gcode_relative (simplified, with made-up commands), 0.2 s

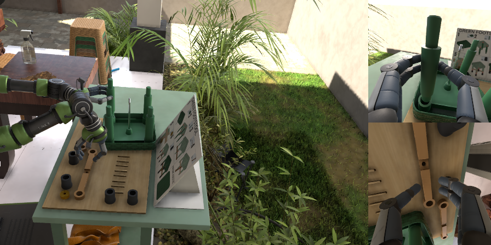R 413 -120 63, -24 4 -97, -96 15 24, 35, tips 0 -26 146, 12 26 147, -12 26 147. L 492 176 165, 100 7 0, 7 -100 0, 28, tips 0 23 144, 12 -22 146, -12 -22 146. Base. Camera 512 -1179 950, 20 81 -56, 98 -17 10

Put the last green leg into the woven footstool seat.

T1 G91 G1 X0.0 Y0.0 Z0.0 A0.0 B0.0 C0.0 S35.1
T2 G91 G1 X-0.5 Y0.6 Z-5.6 A0.4 B0.3 C0.0 S13.5
